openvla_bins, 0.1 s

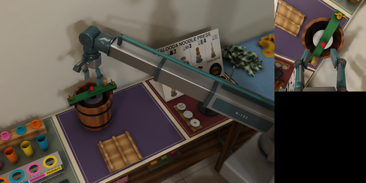R -202 -56 1336, -5 73 69, -85 -39 35, 55. Base. Camera 1234, 1 -68 -73

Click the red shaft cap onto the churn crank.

135 127 123 128 128 128 161 128 128 128
